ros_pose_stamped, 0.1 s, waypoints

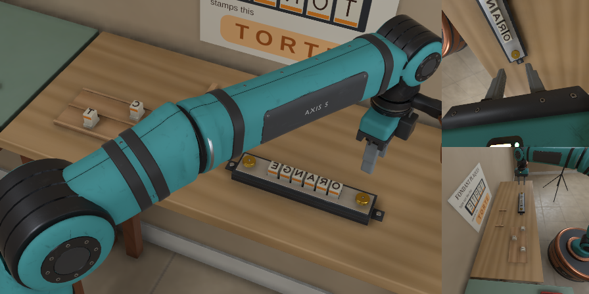R 657 -476 140, 0 1 -100, 96 -29 -1, 38. Camera -122 -441 897, 67 21 -71, 32 -95 2
pose: {position: {x: 0.6571, y: -0.4755, z: 0.1403}, orientation: {x: -0.804, y: -0.595, z: 0.000, w: 0.003}}
gripper: {position: 0.0384}

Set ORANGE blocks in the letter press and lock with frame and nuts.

finished: true
